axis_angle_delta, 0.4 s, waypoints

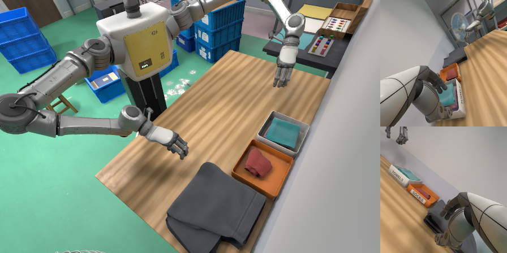R 577 -198 929, 36 16 -92, 84 37 39, 43, tips 14 21 134, 25 80 135, 7 81 135, -11 81 132. L 640 334 1021, 9 -15 -99, -52 83 -17, 43, tips 14 -21 134, 25 -80 135, 6 -81 136, -11 -81 131. Base. Camera 955 -396 1601, -51 36 -78, 64 76 -7

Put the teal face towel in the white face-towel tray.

right position: -0.6 -0.3 1.1; rotation: 0.48 -0.67 -0.57 0.4; gripper: 5.1; thumb: -0.1 -0.4 0.0; index: 0.0 0.5 0.0; middle: 0.0 0.4 0.0; ring: 0.0 0.5 0.0
left position: -2.0 0.0 0.6; rotation: -0.35 -0.49 -0.80 1.0; gripper: 5.0; thumb: -0.1 0.4 0.0; index: 0.0 -0.4 0.0; middle: 0.0 -0.4 0.0; ring: 0.0 -0.4 0.0
base: 0.0 0.1 0.0
